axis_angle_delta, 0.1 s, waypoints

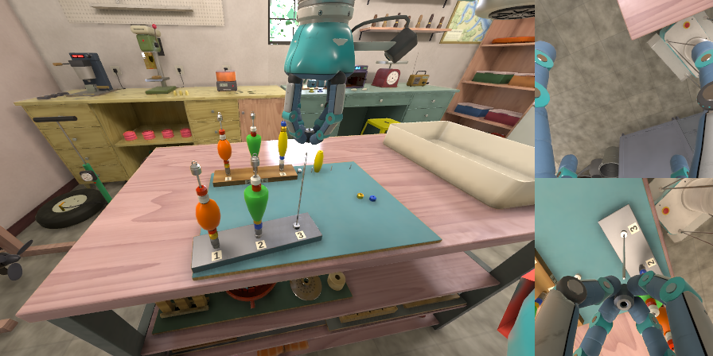R 342 -237 243, -1 -1 -100, -2 100 -1, 12, tips 0 -13 123, 13 0 123, 0 13 123, -12 0 124. L 476 258 403, 0 0 -100, 0 -100 0, 126, tips 0 73 123, 73 0 123, 0 -73 123, -73 0 123. Base. Head -32 34. Camera 151 -46 341, 70 -43 -57, -52 -85 0

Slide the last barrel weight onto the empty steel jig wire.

right position: 0.0 0.0 -1.5; rotation: 0.93 -0.36 0.09 0.4; gripper: 0.0; thumb: 0.0 0.2 -0.1; index: -0.3 0.0 -0.2; middle: 0.0 -0.3 -0.2; ring: 0.4 0.0 -0.2
left position: 0.0 0.0 0.0; rotation: -0.05 -0.76 -0.65 0.2
base: -0.1 0.0 -0.1
head: 0.9 -0.1
